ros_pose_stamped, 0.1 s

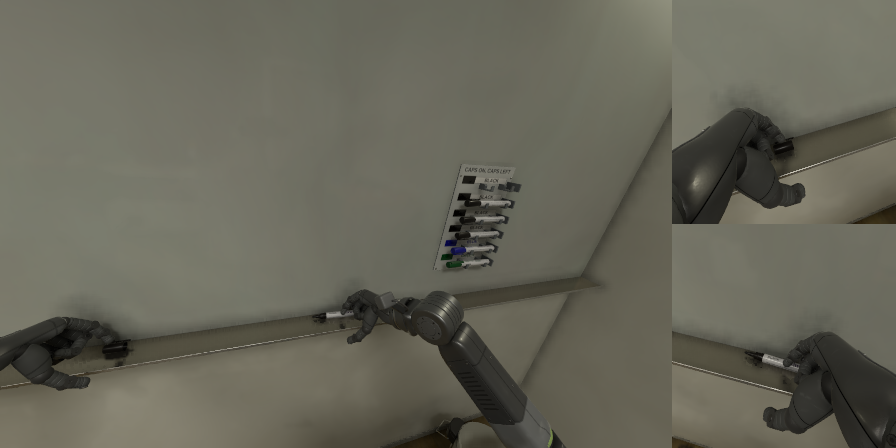R 611 -205 820, 21 51 -83, 98 -8 20, 39, tips 15 9 124, 15 84 125, 6 44 74, -10 41 66, -21 39 60. L 618 276 833, 17 -53 -83, -98 0 -20, 40, tips 15 -9 125, 15 -84 125, 6 -43 74, -10 -40 66, -21 -39 60. Base. Head -17 6. Camera 225 -26 1230, 89 -29 -35, -28 -96 8
right_pose: {position: {x: 0.6107, y: -0.2050, z: 0.8196}, orientation: {x: -0.686, y: -0.668, z: -0.265, w: 0.112}}
right_gripper: {position: 0.0395}
right_thumb: {thumb_x: 0.0147, thumb_y: 0.0095, thumb_z: 0.1240}
right_index: {index_x: 0.0148, index_y: 0.0841, index_z: 0.1254}
right_middle: {middle_x: 0.0064, middle_y: 0.0439, middle_z: 0.0738}
right_ring: {ring_x: -0.0098, ring_y: 0.0406, ring_z: 0.0656}
right_little: {little_x: -0.0211, little_y: 0.0390, little_z: 0.0597}
left_pose: {position: {x: 0.6181, y: 0.2755, z: 0.8331}, orientation: {x: 0.657, y: -0.697, z: 0.261, w: 0.124}}
left_gripper: {position: 0.0398}
left_thumb: {thumb_x: 0.0149, thumb_y: -0.0090, thumb_z: 0.1245}
left_index: {index_x: 0.0147, index_y: -0.0844, index_z: 0.1255}
left_middle: {middle_x: 0.0058, middle_y: -0.0433, middle_z: 0.0742}
left_ring: {ring_x: -0.0101, ring_y: -0.0399, ring_z: 0.0660}
left_little: {little_x: -0.0211, little_y: -0.0389, little_z: 0.0597}
base: {forward: 0.0000, left: 0.0000, turn_left: 0.000}
head: {pan: -0.300, tilt: 0.101}

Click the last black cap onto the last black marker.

right_pose: {position: {x: 0.6207, y: -0.2051, z: 0.8232}, orientation: {x: -0.686, y: -0.668, z: -0.265, w: 0.113}}
right_gripper: {position: 0.0391}
right_thumb: {thumb_x: 0.0147, thumb_y: 0.0096, thumb_z: 0.1240}
right_index: {index_x: 0.0152, index_y: 0.0844, index_z: 0.1255}
right_middle: {middle_x: 0.0063, middle_y: 0.0440, middle_z: 0.0731}
right_ring: {ring_x: -0.0099, ring_y: 0.0408, ring_z: 0.0649}
right_little: {little_x: -0.0213, little_y: 0.0395, little_z: 0.0593}
left_pose: {position: {x: 0.6361, y: 0.2746, z: 0.8274}, orientation: {x: 0.654, y: -0.698, z: 0.265, w: 0.117}}
left_gripper: {position: 0.0401}
left_thumb: {thumb_x: 0.0149, thumb_y: -0.0097, thumb_z: 0.1244}
left_index: {index_x: 0.0151, index_y: -0.0850, index_z: 0.1254}
left_little: {little_x: -0.0208, little_y: -0.0388, little_z: 0.0597}
base: {forward: 0.0000, left: 0.0002, turn_left: 0.000}
